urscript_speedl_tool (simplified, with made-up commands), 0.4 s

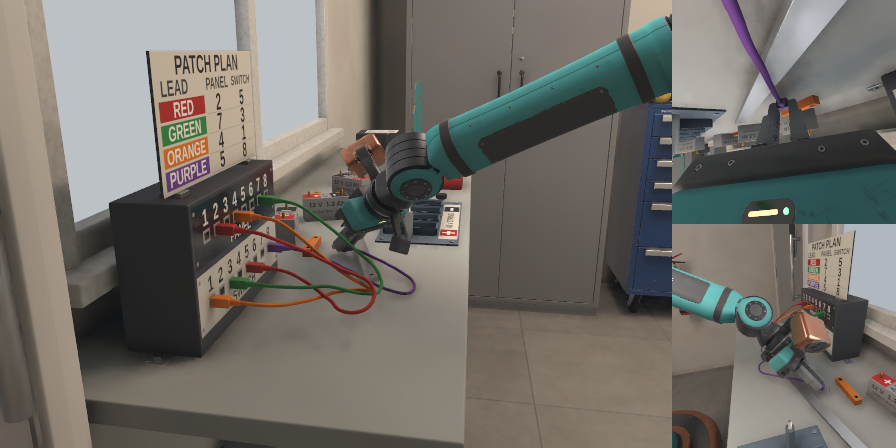R 10 321 1011, -47 69 55, -76 0 -65, 14. Camera 349, -1 27 96, 100 2 0

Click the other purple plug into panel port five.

speedl(in_tool([-0.043, 0.074, -0.206, -0.40, -0.12, -0.35]), a=5)
rq_move(255)
